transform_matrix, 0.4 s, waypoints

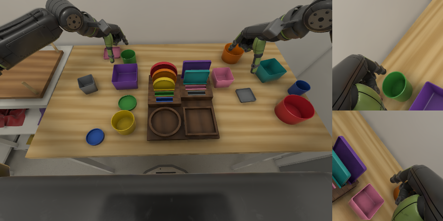R 471 -258 170, 0 0 -100, 92 39 0, 72, tips 15 -12 123, 15 106 124, 6 44 74, -10 41 66, -22 39 59. L 593 184 110, 3 -9 -100, -90 42 -6, 65, tips 15 8 124, 15 -101 125, 6 -44 74, -10 -40 66, -21 -39 59. Base. Head -1 61. Camera 89 -1 506, 49 -1 -87, -1 -100 0
right matrix: -0.391 0.920 -0.002 0.471 0.920 0.391 -0.003 -0.258 -0.002 -0.003 -1.000 0.170; gripper: 0.072; thumb: 0.015 -0.012 0.123; index: 0.015 0.106 0.124; middle: 0.006 0.044 0.074; ring: -0.010 0.041 0.066; little: -0.022 0.039 0.059
left matrix: -0.429 -0.903 0.027 0.593 -0.901 0.425 -0.090 0.184 0.070 -0.063 -0.996 0.110; gripper: 0.065; thumb: 0.015 0.008 0.124; index: 0.015 -0.101 0.125; middle: 0.006 -0.044 0.074; ring: -0.010 -0.040 0.066; little: -0.021 -0.039 0.059
base: 0.000 0.000 0.000
head: -0.013 1.061

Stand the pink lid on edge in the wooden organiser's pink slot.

right matrix: -0.391 0.920 -0.003 0.471 0.920 0.391 -0.001 -0.258 0.000 -0.003 -1.000 0.170; gripper: 0.073; index: 0.015 0.107 0.124
left matrix: -0.080 -0.997 0.002 0.668 -0.916 0.073 -0.394 0.243 0.392 -0.034 -0.919 0.076; index: 0.015 -0.100 0.125
head: -0.011 1.060
